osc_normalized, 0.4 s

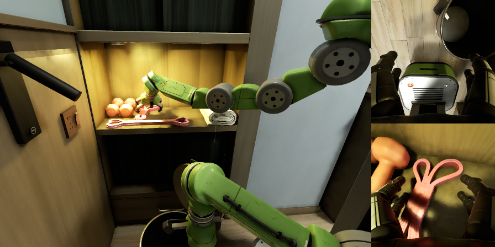R 638 -699 681, 19 -70 -69, -97 -23 -3, 100, tips 18 -58 147, 18 58 147, -18 58 147, -18 -58 147. L 458 -28 489, 0 0 -100, 0 -100 0, 126, tips 18 74 147, 18 -74 147, -18 -74 147, -18 74 147. Camera 527 268 1008, -9 -91 -40, -100 9 1

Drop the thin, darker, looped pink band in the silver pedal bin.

[0.000, 0.000, 0.000, 0.000, 0.000, 0.000, -0.16, 0.000, 0.087, 0.000, 0.000, -0.094, 0.000, 0.000, -0.094, 0.000, 0.000, 0.092, 0.000, 0.000, 0.000, 0.000, 0.000, 0.000, 0.000, -1.00, 0.000, 0.000, 0.000, 0.000, 0.000, 0.000, 0.000, 0.000, 0.000, 0.000, 0.000, 0.000]
